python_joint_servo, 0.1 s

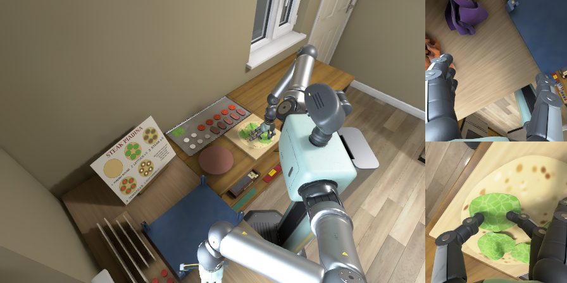R joints 43 124 -111 138 -27 -19 87, 74 -471 38, -1 0 -100, 100 -1 -1, 35, tips 0 -29 145, 23 97 134, 0 24 146, -23 97 134. L joints -24 131 24 117 -66 29 -129, 450 368 295, 0 0 -100, 0 -100 0, 126, tips 0 76 145, 23 -74 147, 0 -74 147, -23 -74 147. Torso joints 802. Base. Camera 457 542 1216, -2 -64 -77, -100 3 1
right.servo_j([0.751, 2.159, -1.939, 2.404, -0.465, -0.338, 1.525])
right.gripper.move(0.035)
right.move_thumb(0.000, -0.029, 0.145)
right.move_index(0.023, 0.097, 0.134)
right.move_middle(0.000, 0.024, 0.146)
right.move_ring(-0.023, 0.097, 0.134)
left.servo_j([-0.426, 2.278, 0.427, 2.045, -1.159, 0.508, -2.256])
left.gripper.move(0.126)
left.move_thumb(0.000, 0.076, 0.145)
left.move_index(0.023, -0.074, 0.147)
left.move_middle(0.000, -0.074, 0.147)
left.move_ring(-0.023, -0.074, 0.147)
torso.move(0.802)
base.move(0.000, 0.000, 0.000)

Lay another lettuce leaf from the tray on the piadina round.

right.servo_j([0.744, 2.167, -1.924, 2.413, -0.475, -0.335, 1.507])
right.gripper.move(0.032)
right.move_thumb(0.000, -0.027, 0.145)
right.move_index(0.023, 0.102, 0.129)
right.move_middle(0.000, 0.023, 0.147)
right.move_ring(-0.023, 0.102, 0.130)
